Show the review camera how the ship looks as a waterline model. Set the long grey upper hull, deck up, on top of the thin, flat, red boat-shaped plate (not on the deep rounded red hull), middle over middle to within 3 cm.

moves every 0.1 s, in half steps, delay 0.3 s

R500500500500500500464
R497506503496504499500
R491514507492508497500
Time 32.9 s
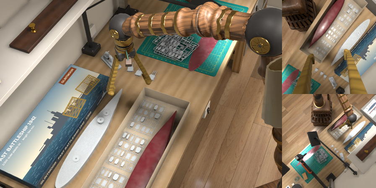C550 R469813521500600500406500467140

R483526513486516497500
R474538520480522495500
R465550526474528495500
R459560532470534496500
R456566535465538498500
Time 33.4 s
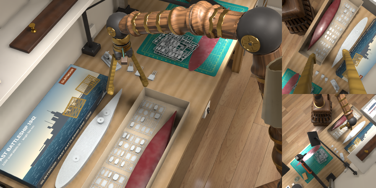C550 R467817523502600493403500476123

R454568534464540500500
R454566534464540504500
R454566534466538507500
R453570536465538509500
R456572533466538511500
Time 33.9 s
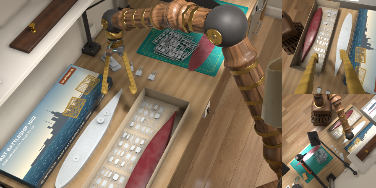C550 R455834531498593463400501508104

R463572527469532514500
R472568520474524514500
R483558511481514510500
R492544504492508506500
R497526501
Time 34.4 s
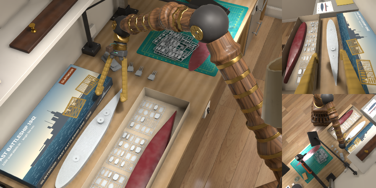C550 R444853540475577441408501539104

R500512500
hold
hold
R500500500
R501514498
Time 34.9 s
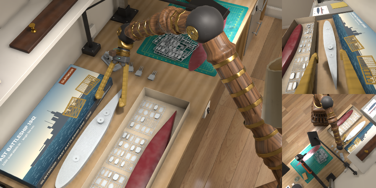C550 R442862541470572438410500544104

R500530494
R495546483
R488554474
R479552458
R473542446
R470526436
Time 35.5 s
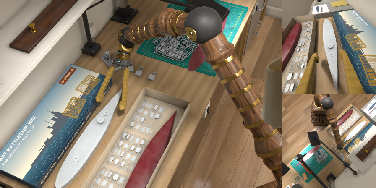C550 R441869538470572438410500544104

R469510434
R465502430499500502500
R465500430
R466498428
R465496430500500500500
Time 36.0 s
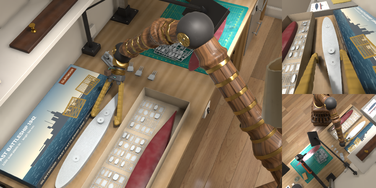C550 R435877524470572438410500544104

R469498434
R471500439
R473500446
R477500451
R483498460
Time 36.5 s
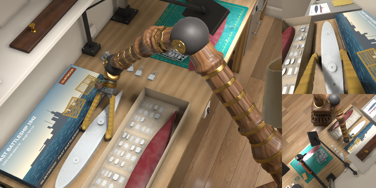C550 R425877504470572438410500544104

R487498470
R491498484
hold
hold
R500500500500500500466
